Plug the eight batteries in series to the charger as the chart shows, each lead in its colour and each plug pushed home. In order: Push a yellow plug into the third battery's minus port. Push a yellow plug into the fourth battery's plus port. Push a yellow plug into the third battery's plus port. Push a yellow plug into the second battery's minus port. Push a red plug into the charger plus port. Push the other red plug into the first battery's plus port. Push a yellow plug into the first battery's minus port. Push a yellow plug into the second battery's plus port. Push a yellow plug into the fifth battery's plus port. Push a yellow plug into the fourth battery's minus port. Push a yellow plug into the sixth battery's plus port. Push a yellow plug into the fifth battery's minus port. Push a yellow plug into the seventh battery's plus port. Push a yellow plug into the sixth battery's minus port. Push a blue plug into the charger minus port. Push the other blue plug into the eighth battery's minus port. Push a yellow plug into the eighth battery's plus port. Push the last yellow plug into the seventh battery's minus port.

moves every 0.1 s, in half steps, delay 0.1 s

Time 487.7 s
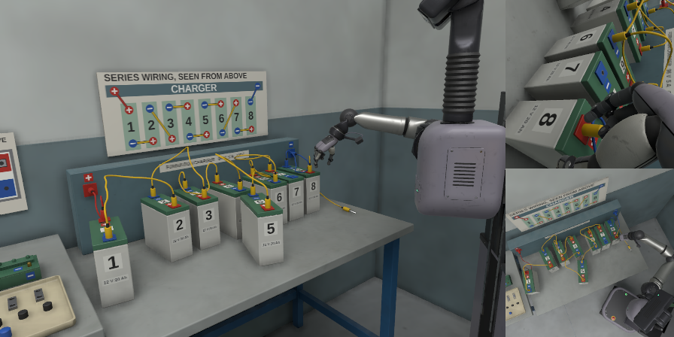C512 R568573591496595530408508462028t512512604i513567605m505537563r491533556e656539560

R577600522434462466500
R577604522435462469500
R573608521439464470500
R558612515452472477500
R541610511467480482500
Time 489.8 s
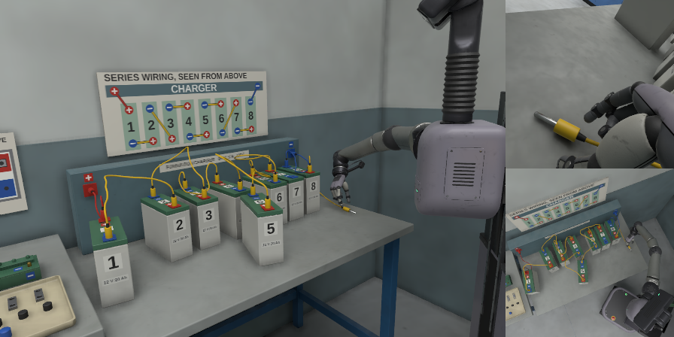C512 R590612595527593474430500429028t512512604i513567605m505537563r491533556e626544567

R497520469505494505500t501505500
R497524469505494505500t500505500i500495500
R499522479503496505500t500504500i500496500
Rt500504500i500496500
R499508496i500496500
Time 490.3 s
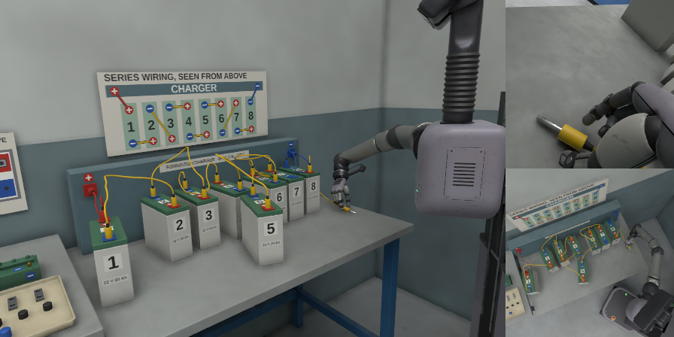C512 R589616592525594477432500427020t513517604i513562605m505537563r491533556e630543567

Rt500504500i500496500
Rt500504500i500496500
Ri500496500
Rt500504500i500496500
Rt500504500i500496500
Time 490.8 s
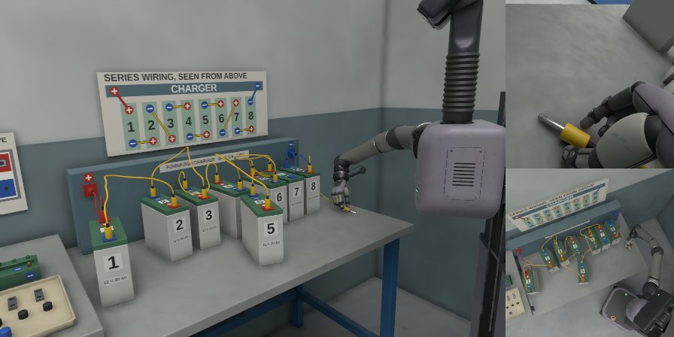C512 R589617591525594477432500427012t513522604i513557605m505537563r491533556e630543567

Ri500496500
R500496498t500504500i500496500
R500492498t499504500i500496500
R501482496t500501500i499500500
R501468494502500500500t500505498i500494498m500500499r500500499
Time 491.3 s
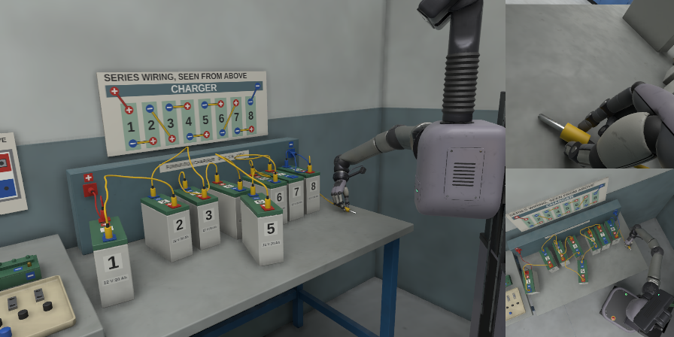C512 R589617591525594477432500427006t513526605i513552606m505537563r491533556e630543567

R502440490503500503500t501511496i502489496m500500497r500500498
R499412485507500506500t502515495i503485494r500500497
R481390477519502517500m500500497
R460382468531506527500i502486495m500500497r500500498
R439392462544508539500r500500498
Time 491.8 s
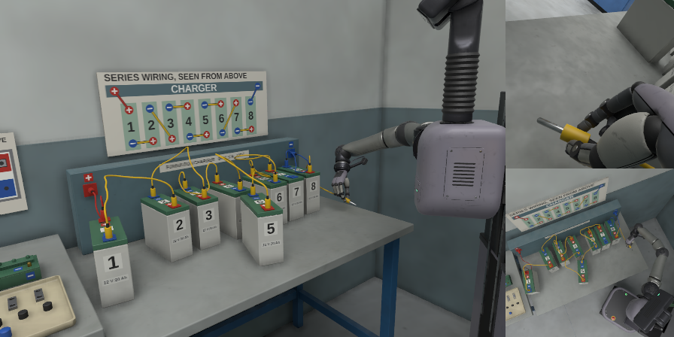C512 R588604590521596481432500427004t513527604i514550605m505537560r491533553e640540566

R423406458551510545500m500500497r500500498e582490472
R413416458556508550500r500500498
R409424457558508552500
R409426457558508552500t501515495m500500498r500501498
R409426457558510552500
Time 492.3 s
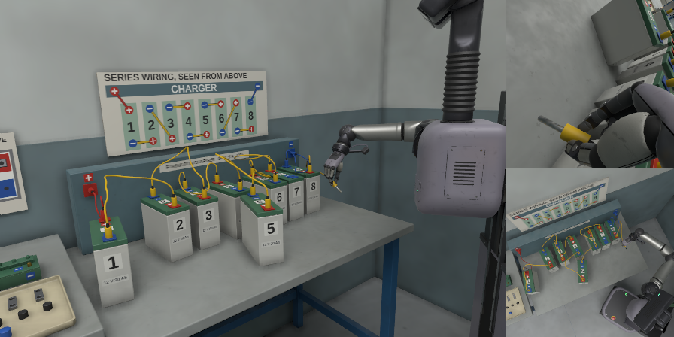C512 R573586583492599515427504432004t513527604i513550605m505537556r491533550e656538560

R407428456558510552500
R407430456558508552500m500500498r500501498
R407430456557508554500
R407434458558506552500
R408444471551504548500
